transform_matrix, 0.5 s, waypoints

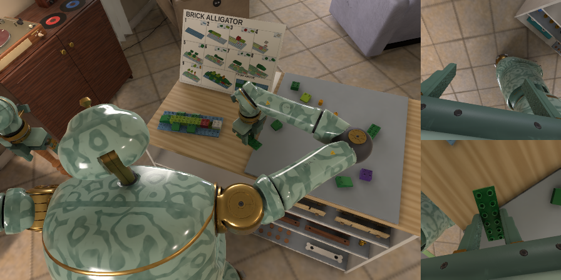R 476 -271 73, 1 0 -100, 72 -69 1, 31. L 335 353 196, 0 0 -100, 0 -100 0, 110. Base. Camera -65 -246 857, 56 12 -82, 5 -99 -11
right matrix: 0.694 0.720 0.011 0.476 0.720 -0.694 0.002 -0.271 0.009 0.007 -1.000 0.073; gripper: 0.031
left matrix: 1.000 0.001 0.000 0.335 0.001 -1.000 0.001 0.353 0.000 -0.001 -1.000 0.196; gripper: 0.110
base: 0.000 0.000 0.000

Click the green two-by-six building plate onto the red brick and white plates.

right matrix: 0.327 0.945 0.011 0.559 0.945 -0.327 0.012 -0.158 0.015 0.007 -1.000 0.072; gripper: 0.000
left matrix: 1.000 0.001 0.000 0.335 0.001 -1.000 0.000 0.353 0.000 0.000 -1.000 0.197
